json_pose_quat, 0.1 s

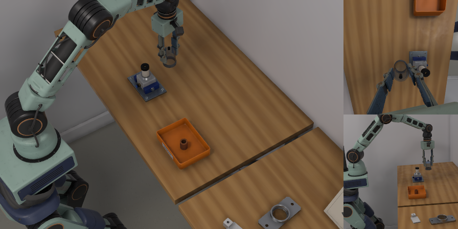R 590 13 138, 0 0 -100, -100 -8 0, 45. Camera -272 -1069 1499, 39 49 -78, 76 -65 -3
{"arm": {"position": [0.590, 0.013, 0.138], "rotation": [0.001, 0.734, -0.680, 0.001], "gripper": 0.045}}

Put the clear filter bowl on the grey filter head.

{"arm": {"position": [0.574, 0.021, 0.154], "rotation": [0.005, 0.863, -0.505, -0.001], "gripper": 0.036}}
